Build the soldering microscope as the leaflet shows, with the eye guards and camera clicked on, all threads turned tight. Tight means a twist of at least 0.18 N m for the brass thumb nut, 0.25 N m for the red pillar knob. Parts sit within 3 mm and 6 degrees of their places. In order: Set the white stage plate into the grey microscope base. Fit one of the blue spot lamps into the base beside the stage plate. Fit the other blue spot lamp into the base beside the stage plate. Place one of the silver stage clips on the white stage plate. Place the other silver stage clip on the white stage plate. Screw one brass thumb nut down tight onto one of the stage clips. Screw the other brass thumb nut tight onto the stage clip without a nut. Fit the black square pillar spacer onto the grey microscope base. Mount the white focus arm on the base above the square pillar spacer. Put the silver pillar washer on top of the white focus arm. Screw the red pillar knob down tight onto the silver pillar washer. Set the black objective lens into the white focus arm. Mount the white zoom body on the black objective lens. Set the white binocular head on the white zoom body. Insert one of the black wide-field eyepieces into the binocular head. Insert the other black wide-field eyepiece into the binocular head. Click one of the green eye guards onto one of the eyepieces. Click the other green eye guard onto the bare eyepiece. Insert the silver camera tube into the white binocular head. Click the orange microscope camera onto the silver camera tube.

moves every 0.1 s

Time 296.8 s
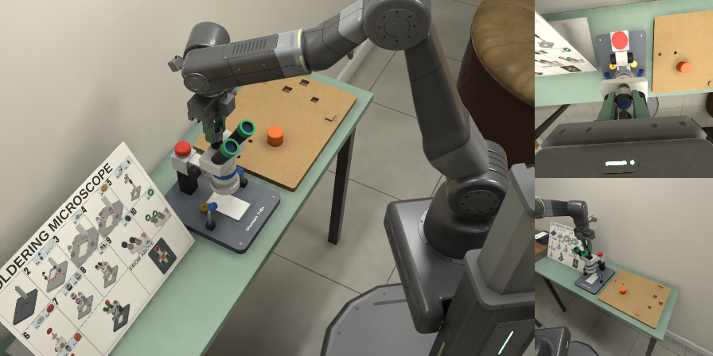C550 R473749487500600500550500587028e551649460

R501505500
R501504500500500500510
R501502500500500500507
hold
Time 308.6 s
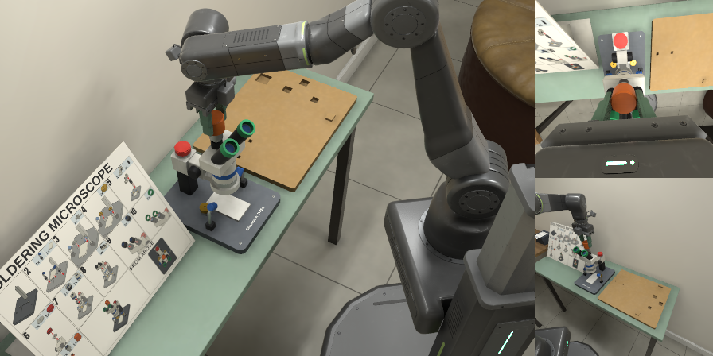C550 R473742487500600500549500587041e554648460

R501503500
R501504500
R501503500500500500510
R501502500500500500507
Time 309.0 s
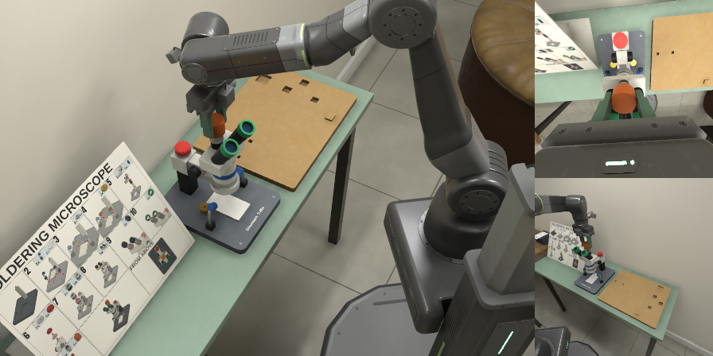C550 R473744487501600500549500587041e553648460

R501500500
hold
hold
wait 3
R501495500
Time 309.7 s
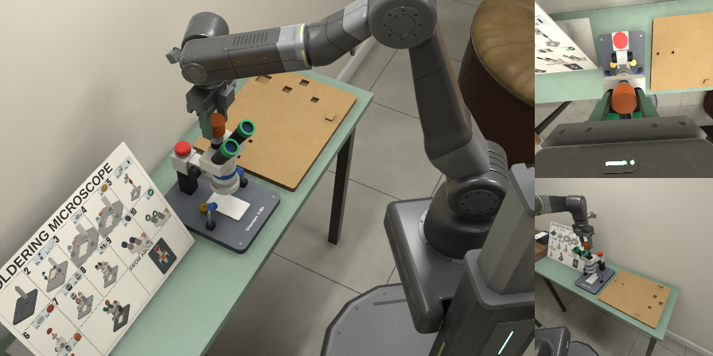C550 R473744487501600500549500587048e553648460

R501490500500500501532
R501481500
R501473500500500500500
R501470500
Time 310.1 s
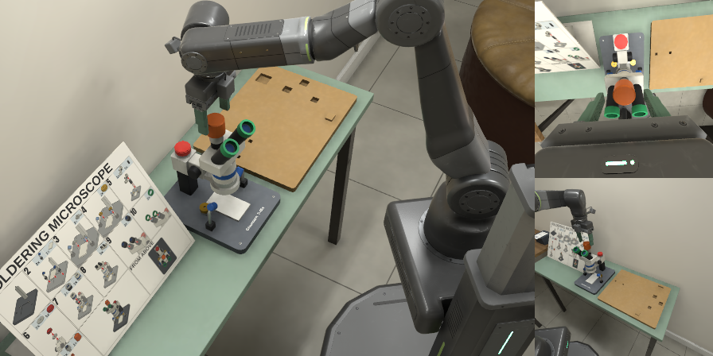C550 R473736487500600500549500587079e556647459

R501472500
R501479500
R501487500
R501494500
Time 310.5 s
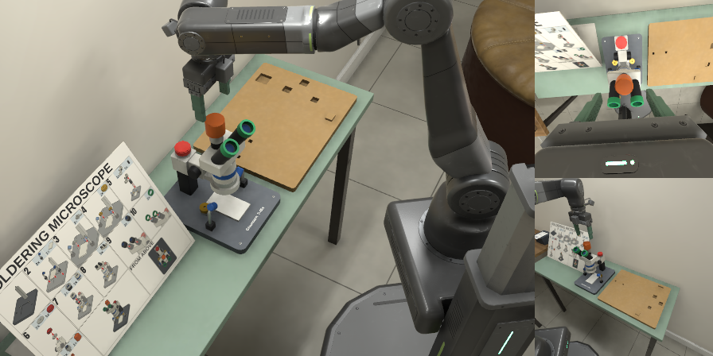C550 R473727487500600500549500587080e558646459

hold
hold
hold
hold
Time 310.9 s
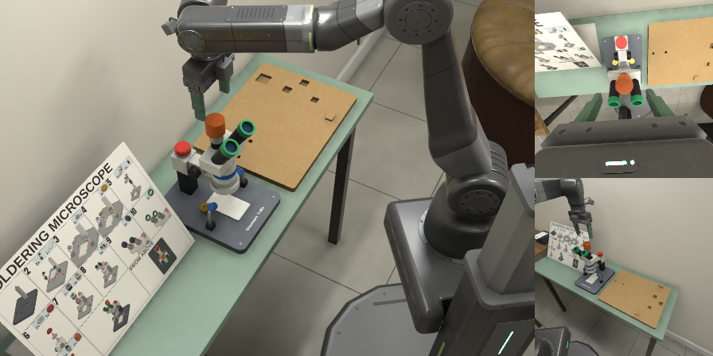C550 R473727487500600500549500587080e558645459

hold
hold
hold
hold
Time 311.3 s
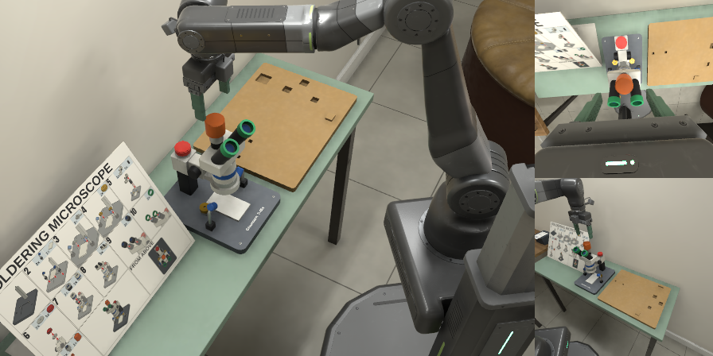C550 R473727487500600500549500587080e558645459

R501499500
done
